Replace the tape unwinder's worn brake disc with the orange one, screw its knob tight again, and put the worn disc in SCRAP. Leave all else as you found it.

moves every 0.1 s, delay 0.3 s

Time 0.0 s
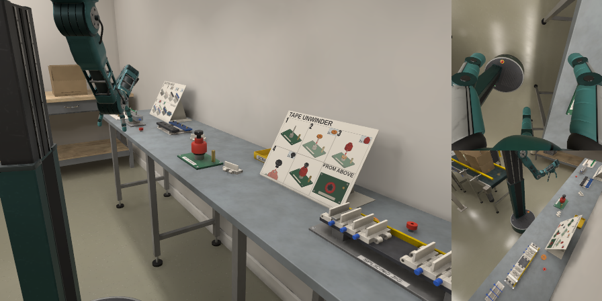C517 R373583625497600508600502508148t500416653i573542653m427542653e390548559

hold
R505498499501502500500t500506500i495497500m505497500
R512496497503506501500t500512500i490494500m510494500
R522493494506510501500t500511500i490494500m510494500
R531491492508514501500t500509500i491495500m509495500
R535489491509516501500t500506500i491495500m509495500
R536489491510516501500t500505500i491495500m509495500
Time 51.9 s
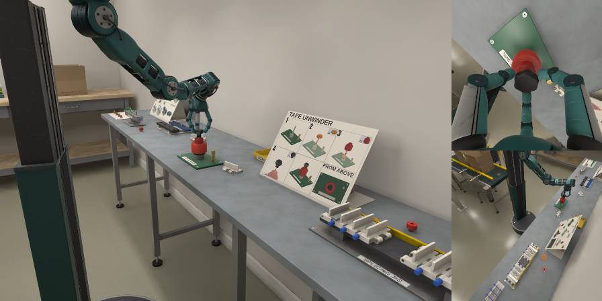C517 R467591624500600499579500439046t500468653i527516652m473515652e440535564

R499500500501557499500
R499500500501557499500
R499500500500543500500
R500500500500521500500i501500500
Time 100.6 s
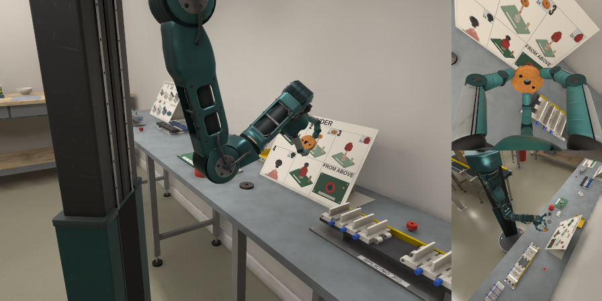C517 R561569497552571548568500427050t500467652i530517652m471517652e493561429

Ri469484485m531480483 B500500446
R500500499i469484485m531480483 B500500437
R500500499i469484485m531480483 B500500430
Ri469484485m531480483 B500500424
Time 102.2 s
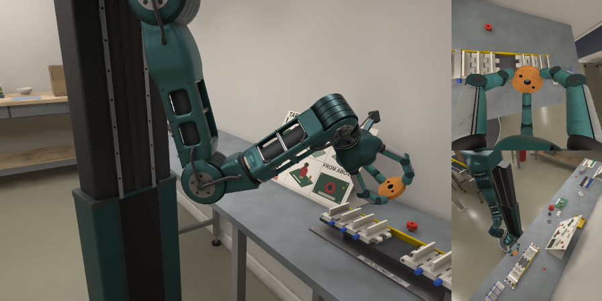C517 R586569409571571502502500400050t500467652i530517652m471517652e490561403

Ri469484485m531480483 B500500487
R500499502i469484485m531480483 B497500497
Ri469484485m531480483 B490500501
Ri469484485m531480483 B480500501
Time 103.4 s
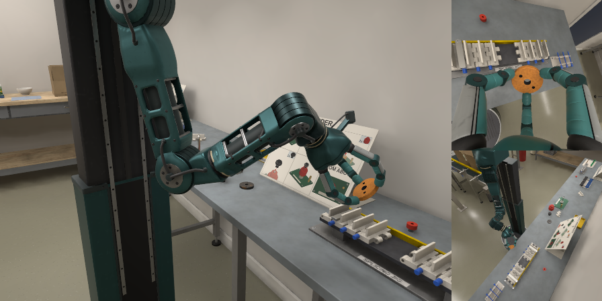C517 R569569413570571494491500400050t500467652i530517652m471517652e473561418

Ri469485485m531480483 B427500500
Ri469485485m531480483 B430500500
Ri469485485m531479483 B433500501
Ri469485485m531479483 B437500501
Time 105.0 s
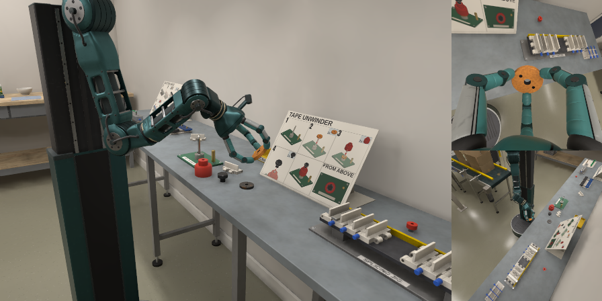C517 R522569475570571494492500400050t500467652i530517652m471517652e426561478

R500500501i469485485m531479482 B500500551
Ri469485485m531479482 B500500558
R501500501i469485485m531479482 B500500564
R500500501i469485485m531479482 B500500570
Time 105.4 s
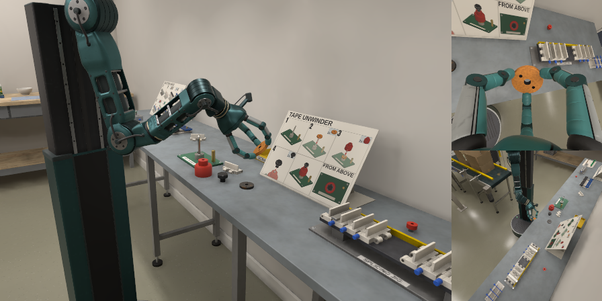C517 R524569487571571501501500400050t500467652i530517652m471517652e427561481

Ri469485485m531479482 B500500575
Ri469485485m531479482 B500500579
Ri469485485m531479482 B500500583
R500500500i469485485m531479482 B500500585
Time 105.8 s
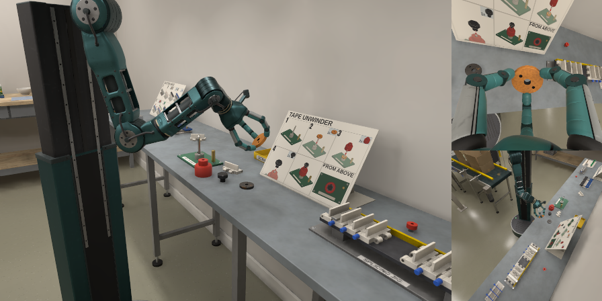C517 R524569510569571514519500402050t500467652i530517652m471517652e430561487

Ri469485485m531479482 B500500587
Ri469485485m531479482 B500500588
Ri469485485m531479482 B500500588
Ri469485485m531479482 B500500587
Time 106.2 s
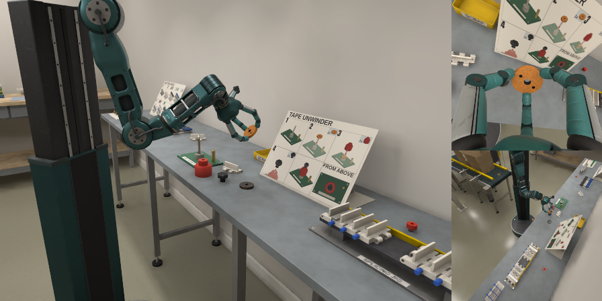C517 R518569539564571529541500409050t500467652i530517652m471517652e432561495

Ri469485485m531479482 B500500585
Ri469485485m531479482 B500500582
Ri469485485m531479482 B500500578
Ri469485485m531479482 B500500574
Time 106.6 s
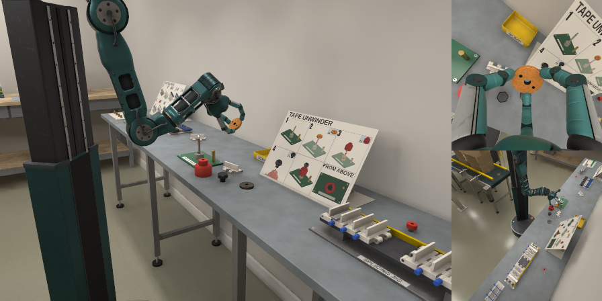C517 R505569568555571544563500422050t500467652i530517652m471517652e432561504

Ri469485486m531479482 B500500570
Ri469485486m531479482 B500500563
Ri469485486m531479482 B500500557
Ri469485486m531479482 B500500549
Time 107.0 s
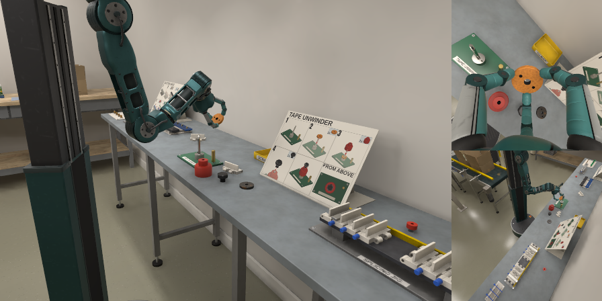C517 R486569591544571556579500438050t500467652i530517652m471517652e430561512

R501499499i469485486m531479482 B500500542
Ri469485486m531479482 B500500533
Ri469485486m531479482 B500500525
Ri469485486m531479482 B500500517
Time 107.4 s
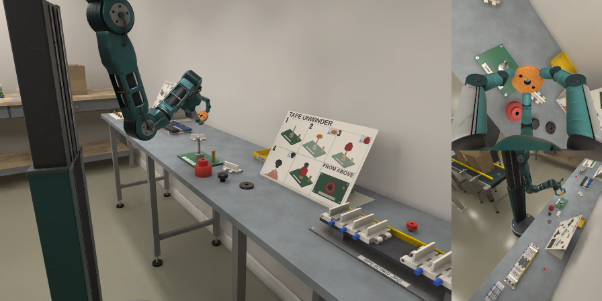C517 R470569605534571562588500452050t500467652i530517652m471517652e427561518

R501500499i469486486m531479482
Ri469486486m531479482
Ri469486486m531479482
Ri469486486m531479482
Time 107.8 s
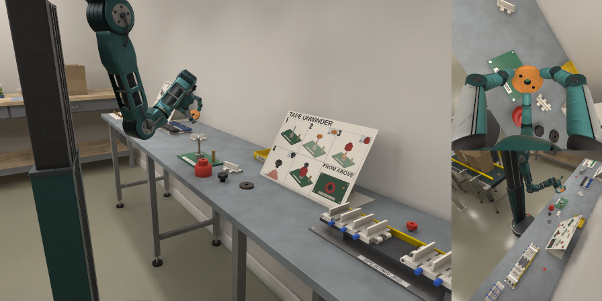C517 R461569610529571564591500459050t500467652i530517652m471517652e426561520

Ri469486486m531479482
Ri469486486m531479482
Ri469486486m531478482
Ri469486486m531478482
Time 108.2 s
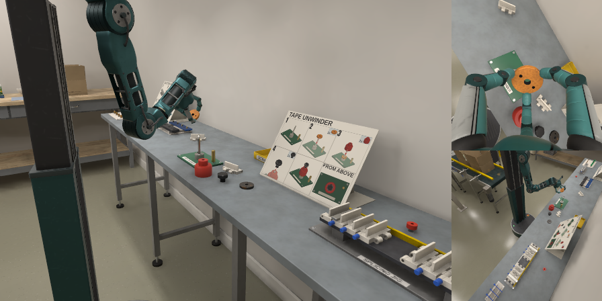C517 R461569610528571565591500459050t500468652i530517652m471517652e426561520

Ri469486486m531478482
Ri469486486m531478482
Ri469486486m531478482
R500501501499501501500i470486486m531478482
R501504504495502503500i470486486m531478482
R503507508491504506500i470486486m531478482
R504510511487505508500i470486486m531478482
R505512513485506510500i470486486m531478482
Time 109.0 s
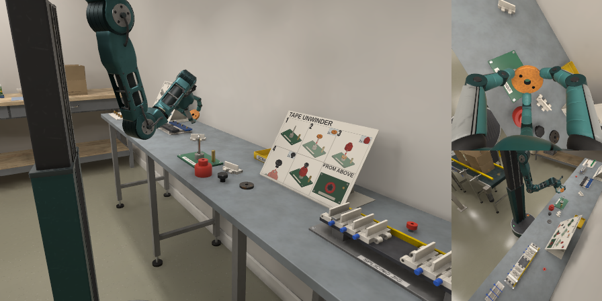C517 R461570610529571564591500459050t500468652i530517652m471517652e426561521

R505513514484507510500i470486486m532478482
R505513513484507510500i470486486m532478482
R505513513484507510500i470486486m532478482
R505513513484507511500i470486486m531479482
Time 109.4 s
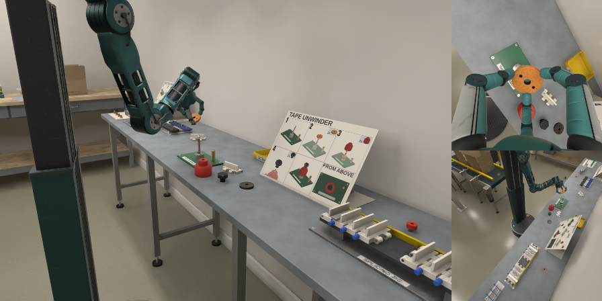C517 R463574614524583550588503453050t500468652i530517652m471517652e431558530

R505513514484507511500i470486486m531479482
R505514513484507510500i470486486m531479482
R505514514485507510500i470486486m531478482
R505516512487506509500i470486486m531478482
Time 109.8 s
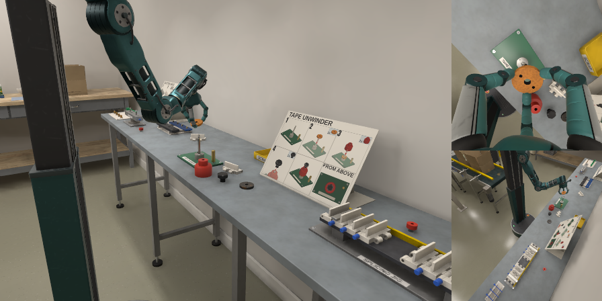C517 R465580619515595526582503443050t500467652i530517652m471517652e438552542

R503519507491503506500i470486486m531478482
R501520502496502502500i470486486m531478482
R500512500499501500500i470486486m531478482
R500504500500500500500i470486486m531478482
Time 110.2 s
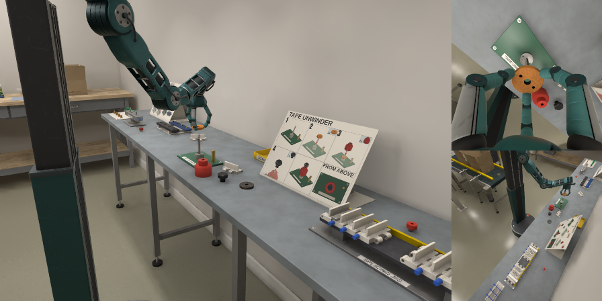C517 R466586624502600504576501435050t500467652i530517652m471517652e445542555

Ri470486486m531478482
R500500500i470486486m531478482
R500501500i470486486m531478482
R500504500i470486486m531478482
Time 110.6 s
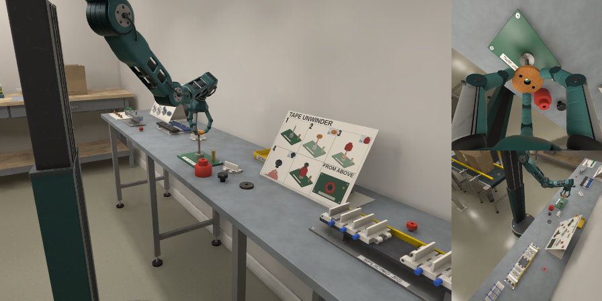C517 R466592624500600500575500434050t500468652i530517652m471517652e446540557

R500506500i470486486m531478482
R500507500i470486486m531478482
R500506500i470486486m531478482
Ri470486486m531478482
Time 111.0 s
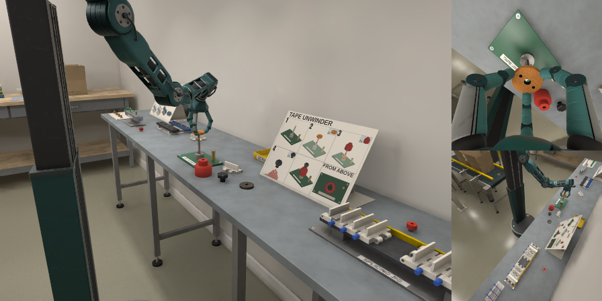C517 R467592624500600500575500434050t500468652i530517652m471517652e446540557

R500501500i470486486m531478482
Ri470486486m531478482
Ri470486486m531478482
Rt499525490i470486486m531478482
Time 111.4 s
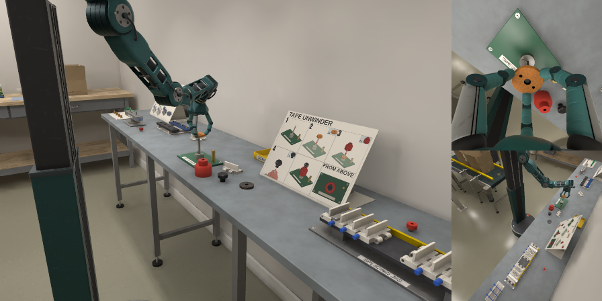C517 R467595624500600500575500434050t500468652i530517652m471517652e446540557

Rt499525490i470486486m531478482
R500499500i470486486m531478482
Ri470486486m531478482
Ri470486486m531478482
Ri470486486m531478482
Ri470486486m531478482
Ri470486486m531478482
R500507499i470486486m531478482
R500517499i470486486m531478482
R500525499i470486486m531478482
R500527500t499525490i470486487m531478482
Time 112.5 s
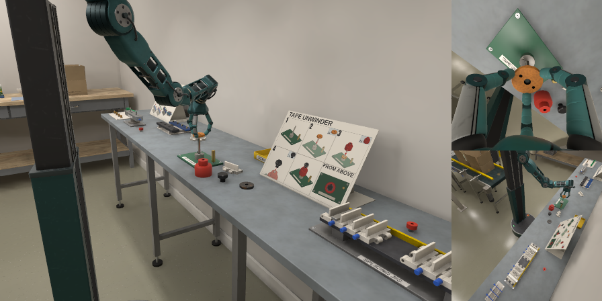C517 R467595625500600500575500434050t500467652i530517652m471517652e446540557

R500527500i470486486m531478482
R500527500i470486486m531478482
R500525500t499525490i470487487m530479483
R500521500i470487486m531478482
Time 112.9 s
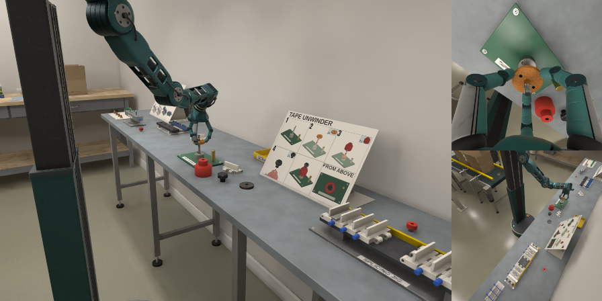C517 R467605624500600500575500434050t500467652i530517652m471517652e446540557

R500516500t499525490i470487487m531478482
R500512500t499525490i470487487m531478482
R500507501t499525490i470487487m531478482
Rt499525490i470487487m530478483
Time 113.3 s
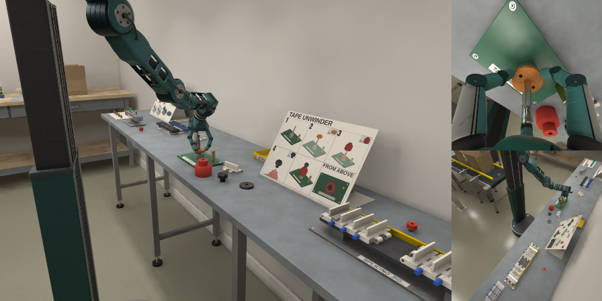C517 R466615624500600500575500434050t500467652i530517652m471517652e447537559

Rt499525490i470487487m530479483
Rt499525490i470487487m531478483
Rt499521492i474488490m527481486
R500502499500501500500t500509497i489495497m512491496
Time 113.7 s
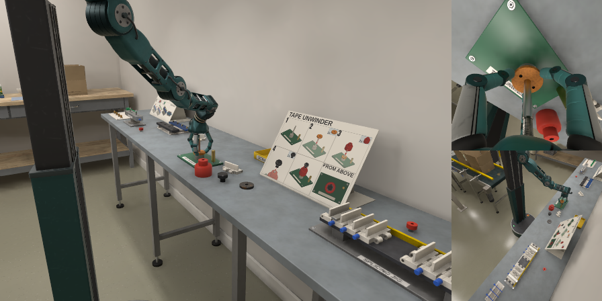C517 R467617625500600500575500434050t500468652i530517652m471517652e448535561

Rt500499500i500500501m500500501
R500502499500502500500t500499500i501500500m499500500
R499501499t500499500i501501500m499501500
R499491500t500498500i501501500m499501500
R500477500500501500500t500495500i503502500m497502500
R500464500500501500500t500494500i505503500m495503500
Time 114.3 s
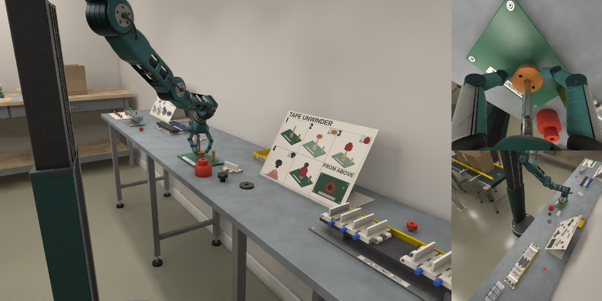C517 R467617624500600500574500433054t500465652i531518652m469518652e448536560

R500457498i503502500m496502500
R500453499
R501453499
R502460492499504501500
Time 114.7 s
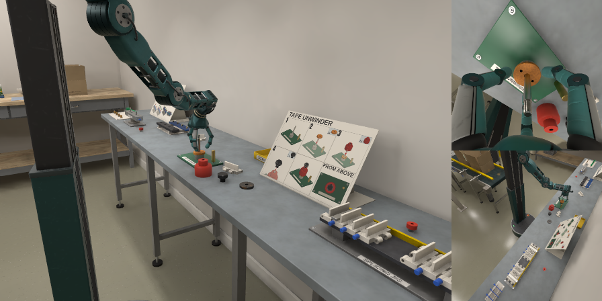C517 R467609625500600500573500432062t500461652i534520652m466519652e446540557

R504468482499509501500
R505481469499514500500
R507492460500517500500
R507499456500519500500
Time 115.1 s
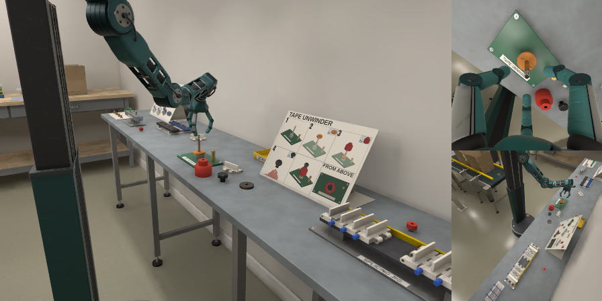C517 R467590623500600501572500431066t500459652i536521652m464521652e445541555

R508501455499520500500
R507501456499520500500
R508501457499520500500
R508504457499520500500
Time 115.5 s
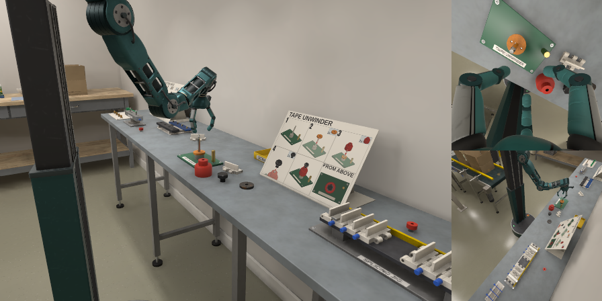C517 R469585609500600501554501416066t500459652i536521652m464521652e442550543

R508509456499519500500
R506523462499516500500
R504538471500513500500
R502541484500508500500
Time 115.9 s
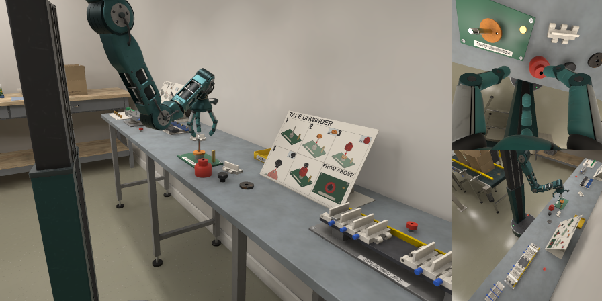C517 R473586591500600500528500404066t500459652i536521652m464521652e437557530

R501533494
R501519499
R500509500
hold
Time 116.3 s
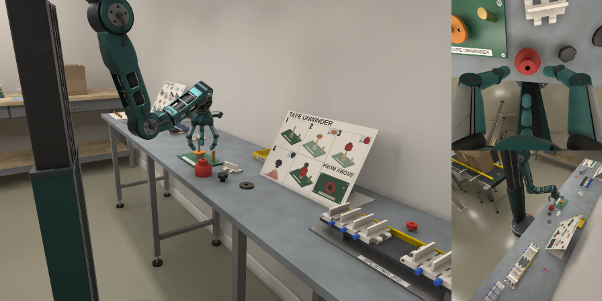C517 R474598578499600501510501400066t500459652i536521652m464521652e429561519

R500500500
hold
hold
R500511500t500501500i499499500m501499500
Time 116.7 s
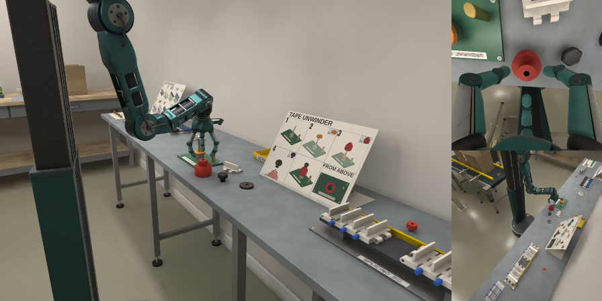C517 R475604578500600500509500400066t500459652i536521652m464521652e428561518

R500522500t500504500i496498500m504498500
R500526500
R500521500t500504500i496498500m504498500
R500512500i496498499m504498499
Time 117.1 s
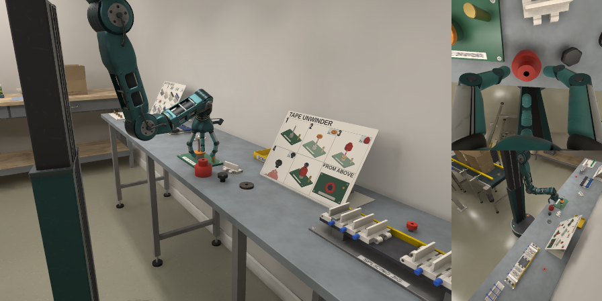C517 R475605578500600500509500400066t500459652i536521652m464521652e428561518

Rt500511497i486492495m514492495
R500500500t500502500i497498500m503498500
Rt500510498i489494497m511494497
Rt500499502i505503503m497502503
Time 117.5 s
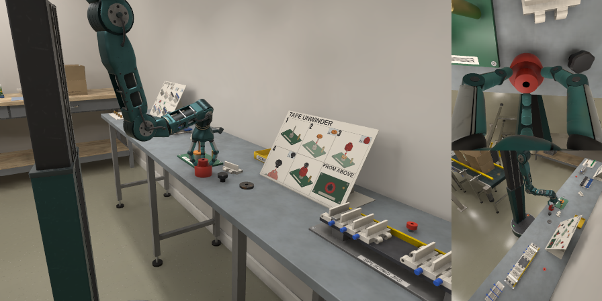C517 R475613578500600500509500400056t500463652i531518652m469518652e427562517

Rt500504501i504502502m501500502
Rt500501500i497499500m502499500
Rt500514495i481489492m518490492
Rt500523489i468482482m529483482
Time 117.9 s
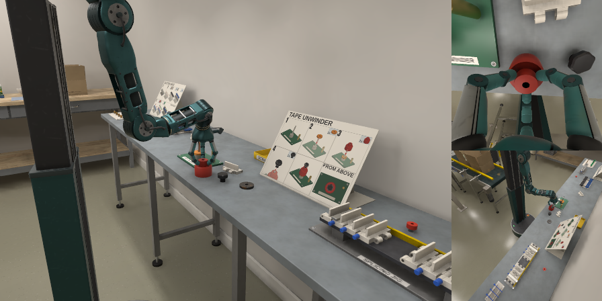C517 R475613578500600500509500400038t500471651i524514651m477513650e427562517

Rt500525488i469482481m530482481
R500498500
R500488500i471484482m530482481
R500475500
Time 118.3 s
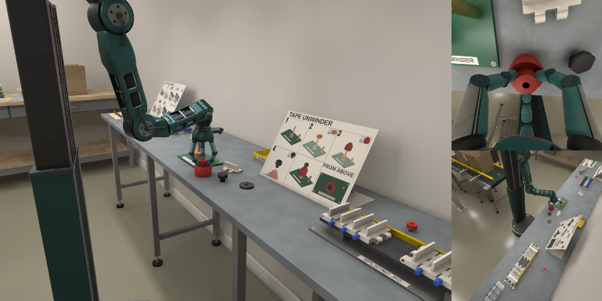C517 R475614578500600500509500400034t500474651i522512651m478512651e427562517

R501464500
R500458500
R500455501
R500454503
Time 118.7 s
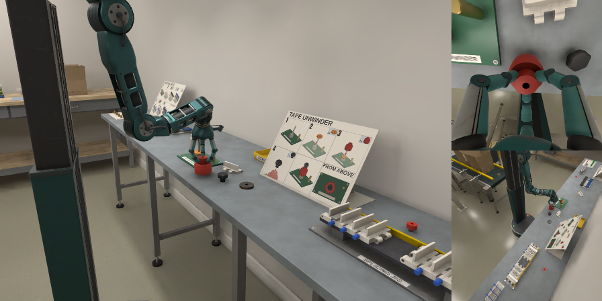C517 R475609578500600500510500400033t500474651i521512651m479512651e427562517

R499456509499499500500
R498458517499497500500
R495465529499495501500
R493473539500493501500
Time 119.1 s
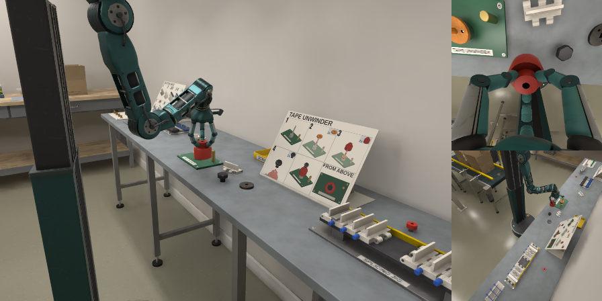C517 R475591578500600501509501400033t500474651i521512651m479512651e431560520

R492485547500492500500
R492493551500491500500
R491498553500491500500
R491499553501491500500
